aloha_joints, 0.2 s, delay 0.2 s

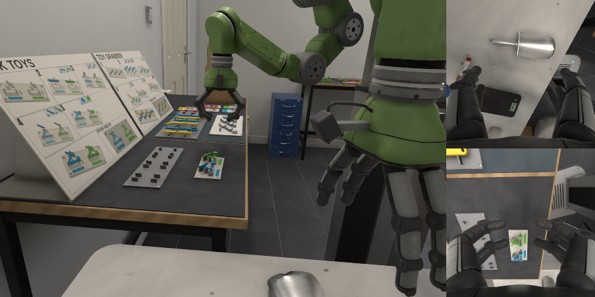R joints -15 -48 82 82 111 158 -39, 362 -123 900, 1 0 -100, -97 25 -1, 43, tips 18 -29 131, 18 29 131, -18 29 131, -18 -29 131. L joints 49 -43 90 69 111 158 152, 290 443 917, 0 0 -100, 0 -100 0, 126, tips 18 74 147, 18 -74 147, -18 -74 147, -18 74 147. Torso joints 692. Base. Camera 514 687 1108, -19 -92 -34, -98 19 4
[0.864, -0.746, 1.564, 1.212, 1.942, 2.757, 2.649, 1.00, 0.018, 0.074, 0.147, 0.018, -0.074, 0.147, -0.018, -0.074, 0.147, -0.018, 0.074, 0.147, -0.261, -0.830, 1.432, 1.435, 1.936, 2.758, -0.685, 0.34, 0.018, -0.029, 0.131, 0.018, 0.029, 0.131, -0.018, 0.029, 0.131, -0.018, -0.029, 0.131, 0.692, 0.000, 0.000, 0.000]

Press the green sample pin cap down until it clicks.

[0.863, -0.746, 1.562, 1.214, 1.943, 2.756, 2.650, 1.00, 0.018, 0.074, 0.147, 0.018, -0.074, 0.147, -0.018, -0.074, 0.147, -0.018, 0.074, 0.147, -0.237, -0.870, 1.469, 1.436, 1.926, 2.774, -0.711, 0.34, 0.018, -0.029, 0.131, 0.018, 0.030, 0.132, -0.018, 0.029, 0.131, -0.018, -0.028, 0.130, 0.692, 0.000, 0.000, 0.000]
